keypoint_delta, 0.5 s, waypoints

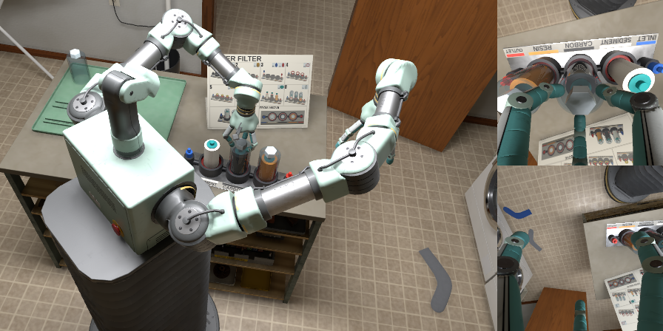R 417 886 826, 0 100 0, -68 0 74, 142, tips 0 -82 147, 71 41 147, -71 41 147. L 83 1132 1014, 0 100 -1, -98 0 -21, 49, tips 0 32 146, 28 -16 147, -28 -17 147. Base. Camera 1321, 7 78 63, 100 -9 0

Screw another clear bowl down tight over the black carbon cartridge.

R500500500500500500500500500 L500498499517501463482501542t500500500i501500500m500499500 B500500500
